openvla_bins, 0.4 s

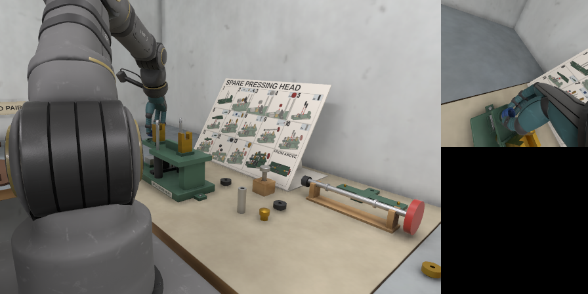R -195 -47 844, -24 97 10, 29 -2 96, 15, tips 14 25 104, 18 53 105, 3 51 105. Base. Camera 1117, 3 -97 -25

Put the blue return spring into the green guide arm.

127 129 128 127 129 123 1 128 128 128 128 128 128 128 128 128 128 128 128
